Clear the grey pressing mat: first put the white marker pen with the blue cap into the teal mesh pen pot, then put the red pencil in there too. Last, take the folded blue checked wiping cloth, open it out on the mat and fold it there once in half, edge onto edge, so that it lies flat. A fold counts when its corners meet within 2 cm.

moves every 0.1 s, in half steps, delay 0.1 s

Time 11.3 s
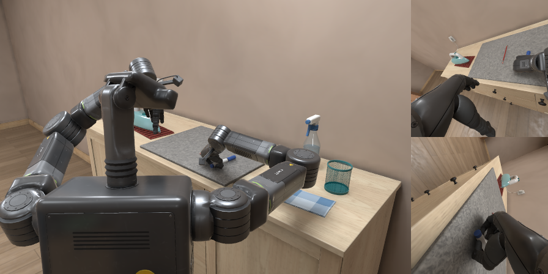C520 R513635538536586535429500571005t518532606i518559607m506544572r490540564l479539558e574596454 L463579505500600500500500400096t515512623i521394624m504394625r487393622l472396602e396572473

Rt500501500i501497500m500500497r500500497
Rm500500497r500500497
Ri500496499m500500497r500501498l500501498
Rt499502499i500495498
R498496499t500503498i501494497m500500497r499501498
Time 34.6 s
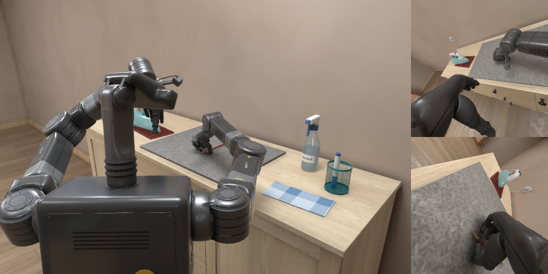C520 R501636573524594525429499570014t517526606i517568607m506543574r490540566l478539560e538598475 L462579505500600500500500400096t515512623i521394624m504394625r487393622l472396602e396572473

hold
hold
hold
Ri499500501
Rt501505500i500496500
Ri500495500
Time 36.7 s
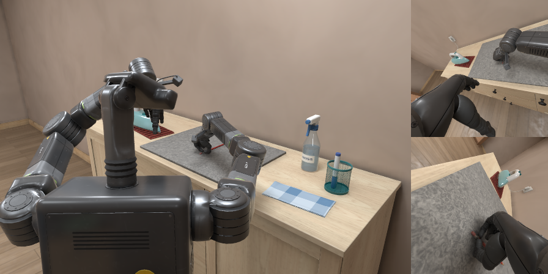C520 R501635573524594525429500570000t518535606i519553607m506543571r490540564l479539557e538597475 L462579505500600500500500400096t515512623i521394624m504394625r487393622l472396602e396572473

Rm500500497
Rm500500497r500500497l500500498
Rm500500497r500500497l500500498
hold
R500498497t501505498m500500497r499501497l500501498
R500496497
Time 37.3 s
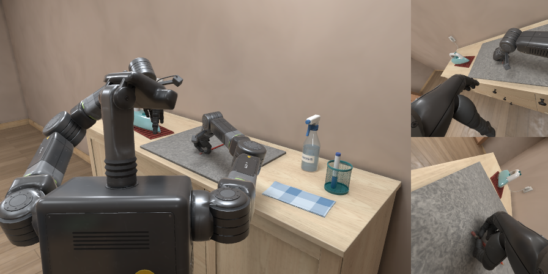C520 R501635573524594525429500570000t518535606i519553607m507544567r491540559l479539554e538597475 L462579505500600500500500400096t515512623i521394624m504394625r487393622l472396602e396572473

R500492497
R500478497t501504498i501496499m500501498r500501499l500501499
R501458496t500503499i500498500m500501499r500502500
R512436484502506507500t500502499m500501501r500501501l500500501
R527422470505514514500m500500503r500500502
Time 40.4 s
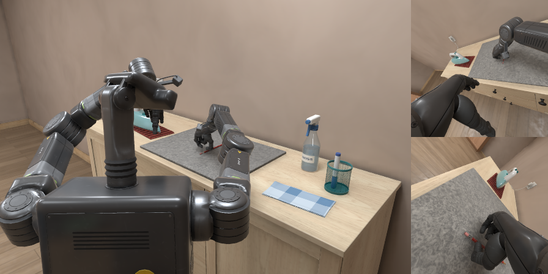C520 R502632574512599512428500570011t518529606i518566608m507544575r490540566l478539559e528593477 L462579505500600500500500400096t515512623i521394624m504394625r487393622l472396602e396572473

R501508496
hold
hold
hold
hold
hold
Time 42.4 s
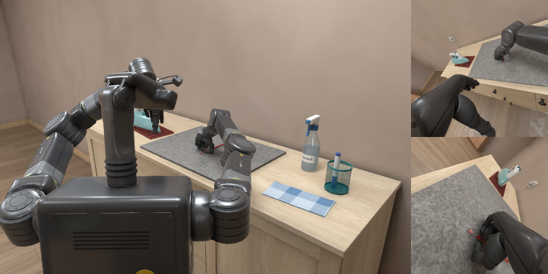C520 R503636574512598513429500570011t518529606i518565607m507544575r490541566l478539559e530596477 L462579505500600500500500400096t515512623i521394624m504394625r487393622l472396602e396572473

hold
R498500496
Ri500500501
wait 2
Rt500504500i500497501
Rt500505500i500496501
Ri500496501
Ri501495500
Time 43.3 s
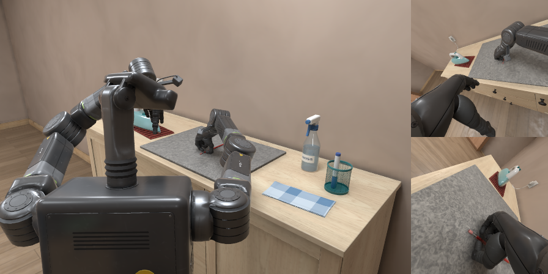C520 R502636574512598513429500570006t518532606i518562607m507544575r490541566l478539559e529596477 L462579505500600500500500400096t515512623i521394624m504394625r487393622l472396602e396572473

Rt500502500i501495500
hold
Rt500502500i500496501
Rt500502500i500496501
Rt500503500i500496501
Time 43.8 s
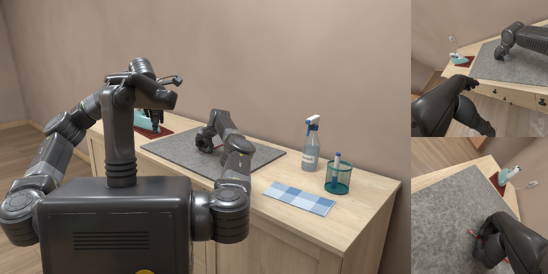C520 R502636574512598513429500570001t518535606i519557607m507544575r490541566l478539559e529596477 L462579505500600500500500400096t515512623i521394624m504394625r487393622l472396602e396572473

Rt500503500i501495500
Rt500500499i500499499m500500499
Rt500502498i500497498m500500497r500500498l501500498
Ri500497498r500500497
Rt501504498m500500497l501500497
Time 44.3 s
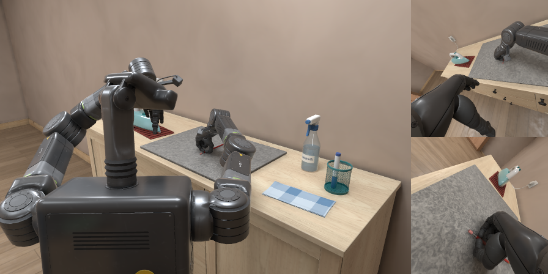C520 R502636574512598513429500570000t517536606i519554607m507544573r490541565l479539558e529596477 L462579505500600500500500400096t515512623i521394624m504394625r487393622l472396602e396572473

Rm500500497r500500497
Rm500500497r500500497l500500498
Rm500500497l500500498
R500498497m500500497r499500497l500500498
R501494496
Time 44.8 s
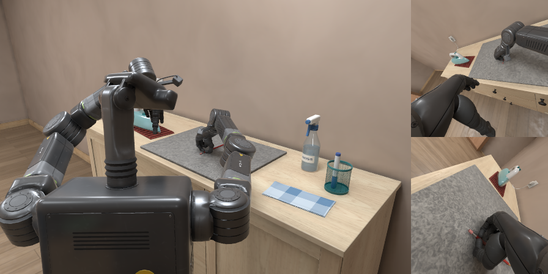C520 R502636574512598513429500570000t518536606i519554607m507544569r491540561l479539555e529596477 L462579505500600500500500400096t515512623i521394624m504394625r487393622l472396602e396572473

R501488496m500500497r500501498l500501498
R501480496t500503499
R498476496t500502499i500498499m500500499
R496476495m500500501r500501501l500500501
R496478495
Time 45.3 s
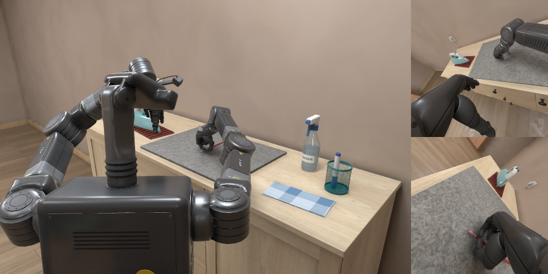C520 R503633574512598512429500570000t518536606i519554608m507544565r490541559l479540553e529594477 L462579505500600500500500400096t515512623i521394624m504394625r487393622l472396602e396572473

R499482494m499500502
R501490496
hold
hold
R499488494
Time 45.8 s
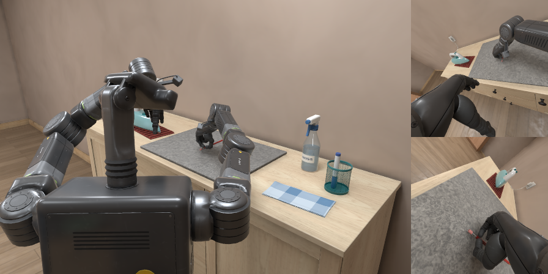C520 R503630574512598513429500570000t518536606i519554608m506544567r490542560l478540554e528592477 L462579505500600500500500400096t515512623i521394624m504394625r487393622l472396602e396572473

R500476493
R512454484501504506500
R527440470499510512500
R551428451499518522500
R567422435499522529500
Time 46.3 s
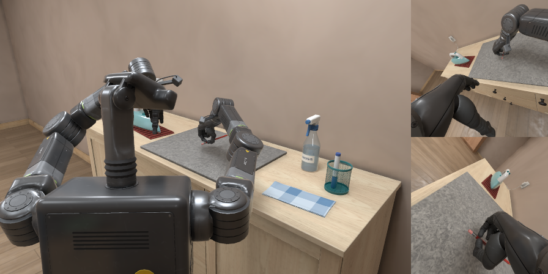C520 R506621570508599512432497573000t518536606i519554608m506544567r490542560l478540554e535591476 L462579505500600500500500400096t515512623i521394624m504394625r487393622l472396602e396572473

R581422423498526536500e637508442
R584422420499528539500
R585422418499530539500t500503499i501497498
R583422417499530539500
R583422417497530538500i501496498m500500499r499500499l501500499
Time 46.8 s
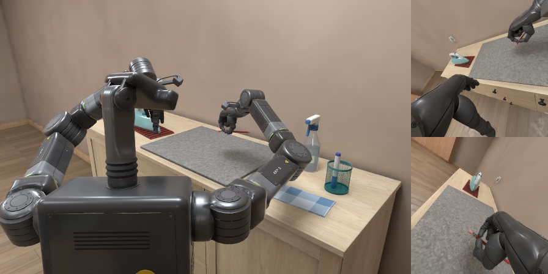C520 R525602552481597514454479586000t518536606i519554608m506544567r490542560l478540554e567593460 L463579505500600500500500400096t515512623i521394624m504394625r487393622l472396602e396572473

R586422417498530540500t500504499m500500498
R586422417498528540500r500500498l500501499
R585424418499528539500m500500498l500501499e562496412
R584426420497528538500r500501499e555492409
R585428418497530538500t500503498
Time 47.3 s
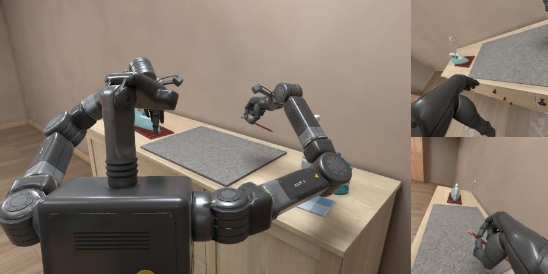C520 R543585534457588521483470594000t518536606i519554608m506544565r490542558l478541553e586594439 L463579505500600500500500400096t515512623i521394624m504394625r487393622l472396602e396572473

R587438425498528536500t500502499i500497499m500500501r500500501
R594452433500528537500m500500502l500499501
R605468441500528537500r500499502
R611480447499528539500m500500502l501499502
R613486451498528536500
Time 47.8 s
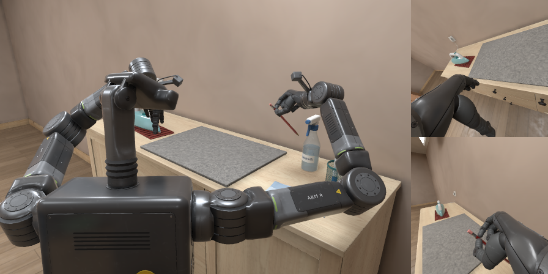C520 R569571515436569535520471593000t517536607i519554608m506544566r490542559l478540553e596594416 L462579505500600500500500400096t515512623i521394624m504394625r487393622l472396602e396572473

R613488451498530536500
R611488450498530536500
R610488452498528536500
R610490452498528536500
R609490453498528536500
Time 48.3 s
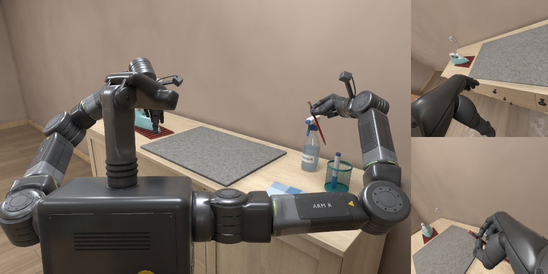C520 R594568505429549550548482586000t517536607i519554608m506544567r490541560l479540555e599592396 L462579505500600500500500400096t515512623i521394624m504394625r487393622l472396602e395572473

R602490456500528534500e499500464
R591490460500524530500
R567492470501518523500
R540494480499512514500
R517496490
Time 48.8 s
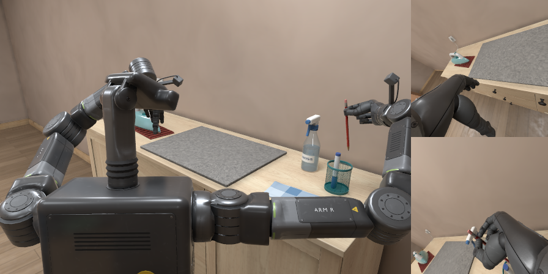C520 R619566495430529566568499573000t517536607i519554608m506544567r490541560l479540555e598592388 L463579505500600500500500400096t515512623i521394624m504394625r487393622l472396602e395573473

hold
hold
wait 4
R494496501
hold
hold
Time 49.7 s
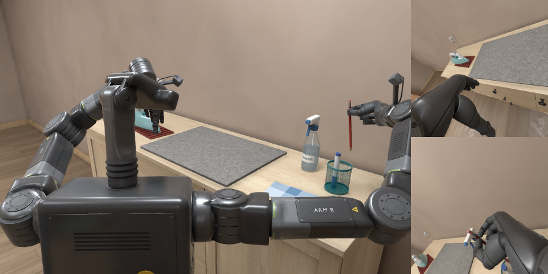C520 R620565495431528567570500572000t517536607i519554608m506544567r490541560l479540555e598591388 L462579505500600500500500400096t515512623i521394624m504394625r487393622l472396602e395572473

hold
R495506496
R495518496
R494540498500502500500
R494556498
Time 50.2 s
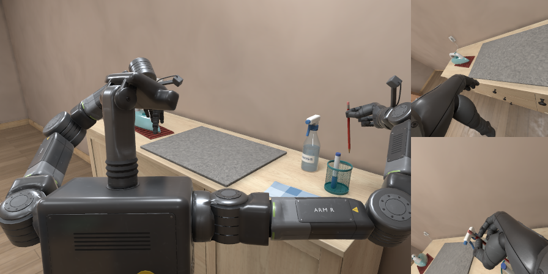C520 R620567495431528567569500572000t517536607i519554608m506544567r490541560l479540555e598591386 L462579505500600500500500400096t515512623i521394624m504394625r487393622l472396602e395572473

R494570498
R497574498
R497580498
R498580499
R498572499
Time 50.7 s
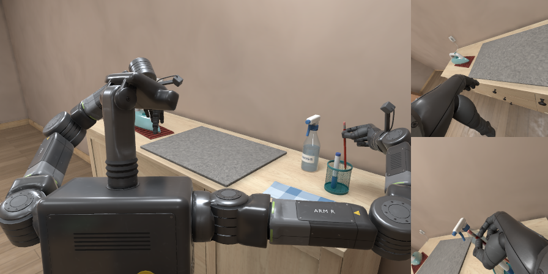C520 R619585495431528567570500571000t517536607i519554608m506544567r490541560l479540555e597592379 L462579505500600500500500400096t515512623i521394624m504394625r487393622l472396602e395572473

R497560498e499520494
R497546498e500522497
R497534498e502520501
R500520497
R498512496500500500500
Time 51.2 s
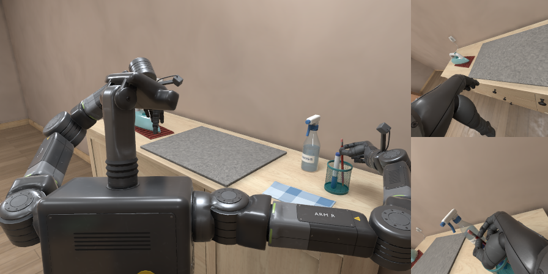C520 R619600495431528567570500571000t517536607i519554608m506544567r490541560l479540555e597596377 L462579505500600500500500400096t515512623i521394624m504394625r487393622l472396602e395572473

R497506498
hold
hold
hold
Rt500501499
Rt500501500i500499500
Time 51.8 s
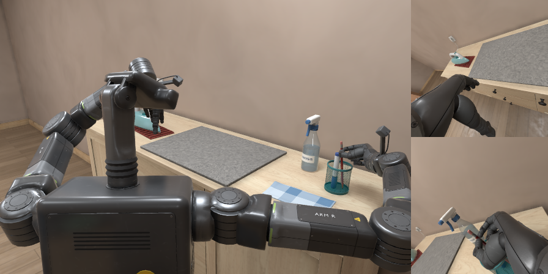C520 R619602495431528567570500571000t517536607i519554608m506544567r490541560l479540555e597597377 L462579505500600500500500400096t515512623i521394624m504394625r487393622l472396602e395572473

Rt500499500i500501500
Rt500499500i500502500
Rt500498500i500503500
Rt500495501i499506500m500500501r500500501l500500501
Rt500492500i499509499m500499503r500500502l500500502
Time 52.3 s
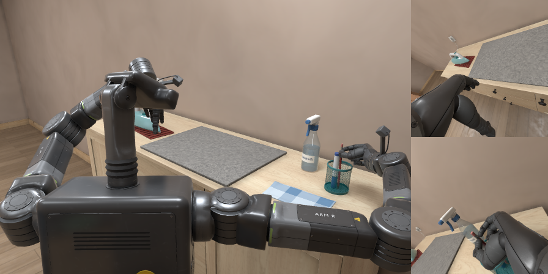C520 R619602495431528567570500571000t517535607i519556609m506544567r490541560l479540555e597597377 L462579505500600500500500400096t515512623i521394624m504394625r487393622l472396602e395572473

Rt500495500m500499504l500500503
Rm500499504r500500502
Rm500500504r500500502
Rm500501503r500500502l500500502
Rr500500502
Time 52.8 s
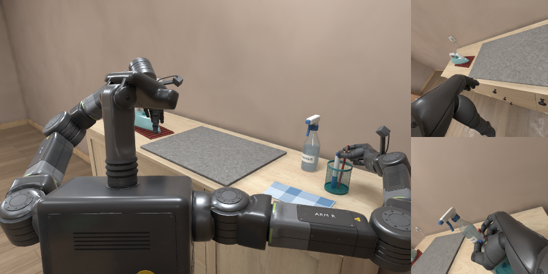C520 R619602495431528567570500571010t517529607i518565608m506543573r490541563l479540558e597597377 L462579505500600500500500400096t515512623i521394624m504394625r487393622l472396602e395572473

hold
Rr500499501l500499501
Rr500499501
hold
R501492496l501500500
R503486492
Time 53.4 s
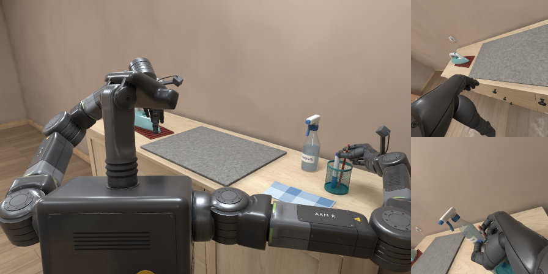C520 R619602495431528567570500571011t517529607i518565608m506544574r490541565l478539560e597597377 L462579505500600500500500400096t515512623i521394624m504394625r487393622l472396602e395572473

R511474485
R519456477
R527440470
R532430466
R528436469
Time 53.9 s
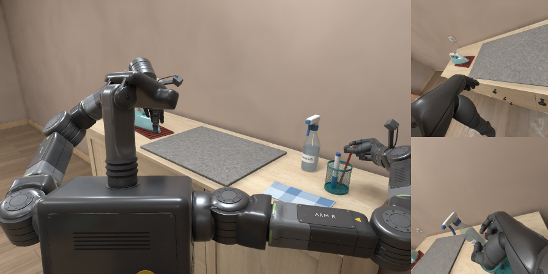C520 R623594491432528567570500571011t517529607i518565608m506544574r490540566l479539560e596596377 L462579505500600500500500400096t515512623i521394624m504394625r487393622l472396602e395572473

R519452477
R509472487
R502486494
hold
hold
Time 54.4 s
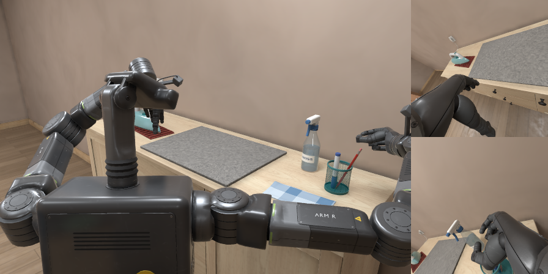C520 R628585487431528567570500571011t517529607i518565608m506544574r490540566l479539560e597595378 L462579505500600500500500400096t515512623i521394624m504394625r487393622l472396602e395572473

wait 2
Rt501498504i499504506
Rt500487513i497516515
Rt501475518i497531517
Rt499466513i499535509
Rt498473504
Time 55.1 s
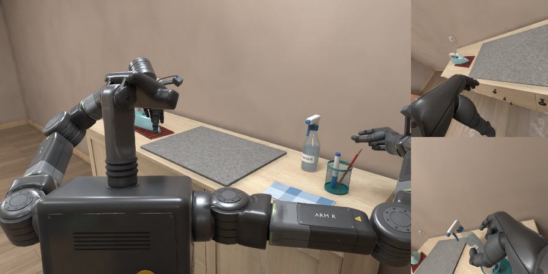C520 R628585487431528567570500571031t518517619i515582623m506544574r490540566l479539560e597595378 L462579505500600500500500400096t515512623i521394624m504394625r487393622l472396602e395572473

Rt497484499
Rt498492498
hold
R496496499t500506501i500498501
R487498501496500495500t500511501i500492501
R475500504491500488500t500511501i500489502
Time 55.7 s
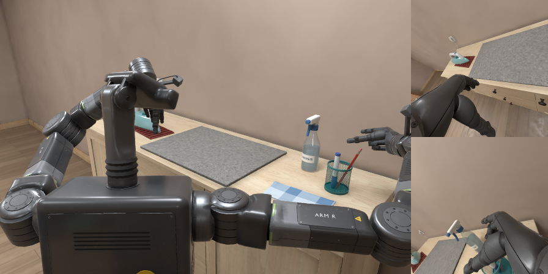C520 R628585487431528567570500571070t515489623i515605624m506544574r490540566l479539560e597595378 L462579505500600500500500400096t515512623i521394624m504394625r487393622l472396602e395572473

R453504510481498479500t500512500i500488501
R433506518472496467500t500511500i500488500
R413512523465494460500t500512500i500489500e502484514
R405514527462494454500t500512500i500490500
R401520529460494453500t500511500i500489500
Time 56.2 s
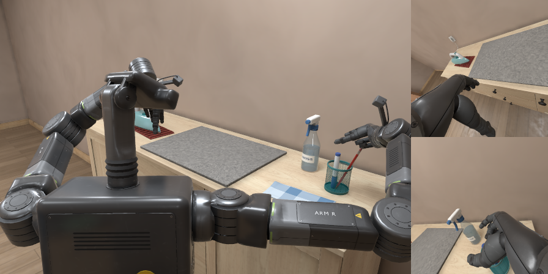C520 R616588490438553558568499573042t515508625i515587626m506544574r490540566l479539560e596591378 L462579505500600500500500400096t515512623i521394624m504394625r487393622l472396602e395572473

R401526529460494453500t500510500i500489500
R403542528460494453500t500509500i500488500
R405552527462494454500t500508500i500495500
R405562527462494454500t500502500i500494500
R405566527463496456500t500503500
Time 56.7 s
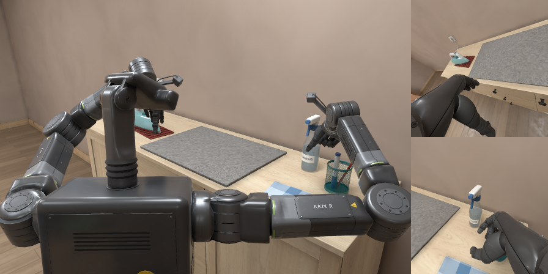C520 R593598497464588531564499577020t515523625i516571626m506544574r490540566l479539560e598591392 L462579505500600500500500400096t515512623i521394624m504394625r487393622l472396602e396572473

R411562527464496458500t500502499i500494499
R418558524467496464500t500502500i500498500e478532618
R438542517476496472500e479520586
R461526509484498481500i499501500
R482510501
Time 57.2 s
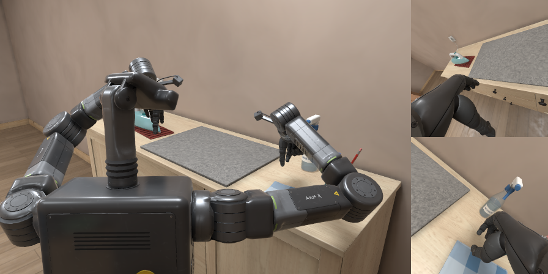C520 R574614502495600503561501579015t515526624i516567626m506544574r490540566l479539560e595598418 L462579505500600500500500400096t515512623i521394624m504394625r487393622l472396602e396572473

hold
hold
hold
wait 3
R500498497
hold
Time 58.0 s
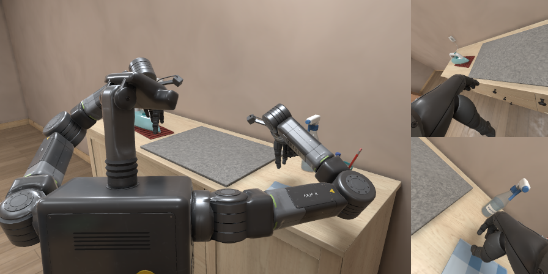C520 R572615503498600499561502579015t515526625i515567625m506544574r490540566l479539560e594599421 L462579505500600500500500400096t515512623i521394624m504394625r487393622l472396602e396572473

R498498499
hold
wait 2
R498508496
R499522494500498497500
R500544493
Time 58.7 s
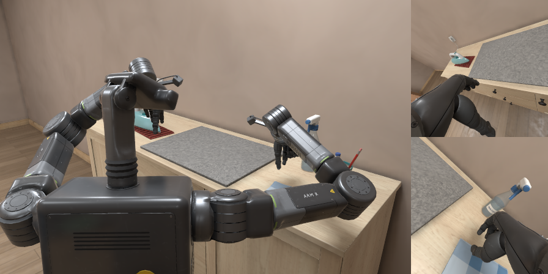C520 R572616503498600499561502579015t515526625i515567625m506544574r490540566l479539560e595599421 L462579505500600500500500400096t515512623i521394624m504394625r487393622l472396602e396572473

R500558493
R500562493
R499554494
R498542496
R498528496
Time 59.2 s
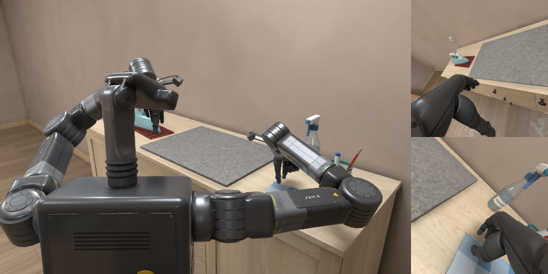C520 R573631502500600499560501580015t515526625i515567625m506544574r490540566l479539560e596601415 L462579505500600500500500400096t515512623i521394624m504394625r487393622l472396602e396572473

R497518498
R498510499
hold
hold
Rt500501500
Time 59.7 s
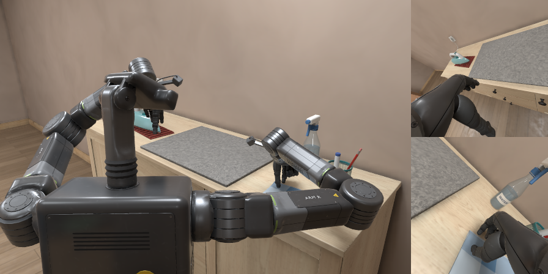C520 R572634501499600499560501580015t515526625i515567625m506544574r490540566l479539560e596601414 L462579505500600500500500400096t515512623i521394624m504394625r487393622l472396602e396572473

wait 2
Rt500506500i500495500
hold
Rt500506500i500495500
R498500499t500506500i501495500
Rt500506499i501495500
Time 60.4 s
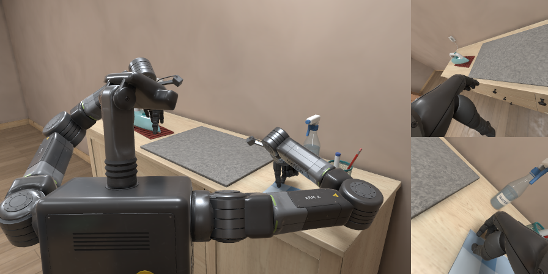C520 R572634501499600499560501580009t515529625i515563625m506544574r490540566l479539560e596601414 L462579505500600500500500400096t515512623i521394624m504394625r487393622l472396602e396572473

Rt500507499i500495500
Rt500507499i500495500
Ri500495500
Ri501494500
Rt500504500i501494499
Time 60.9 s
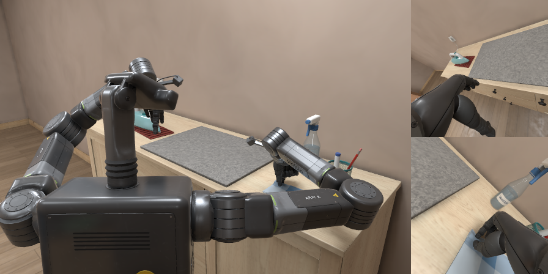C520 R572634502499600499560501580000t515538624i516556626m506544574r490540566l479539560e596601414 L462579505500600500500500400096t515512623i521394624m504394625r487393622l472396602e396572473

Ri501493498
R498502496t500504500i501493498
Rt500506500i501494499
Rt501505499i501495499
R500502497t501510497i502489497m500500498r500500499l500500498
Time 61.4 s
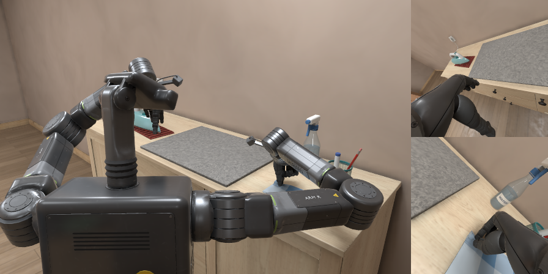C520 R572634502499600499560501580000t515539625i516553626m506544574r490540566l479539560e596601414 L462579505500600500500500400096t515512623i521394624m504394625r487393622l472396602e396572473

R500502497t502516494i503484494m500500497r500500497
Rm500500497l501500497
Rm500500497r500500497
Rm500500497r500500497l501501497
Rm500500497
Rm500500497r500500497l500500498
